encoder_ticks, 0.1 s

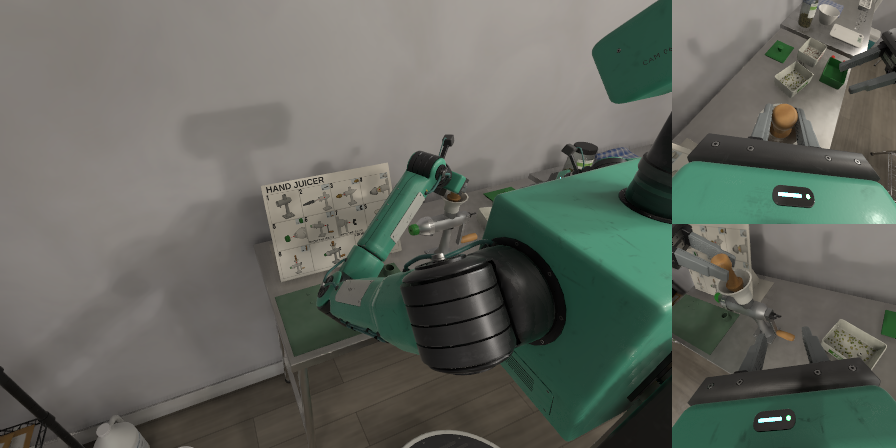R joints 33 96 -55 137 -135 19 38, 476 -332 249, 70 43 -57, 53 -85 1, 52. L joints 45 5 -48 104 -132 70 -4, 562 -167 271, 27 -77 -57, -94 -33 0, 32. Torso joints 767. Base. Camera -125 473 796, 75 -29 -60, -37 -93 -1
2419,3145,1426,3603,512,2269,2475,52,2556,2108,1502,3232,551,2848,1997,32,767,0,0,2048

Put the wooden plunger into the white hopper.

2419,3145,1426,3603,512,2269,2475,52,2552,2110,1500,3231,549,2842,1994,20,767,0,0,2048
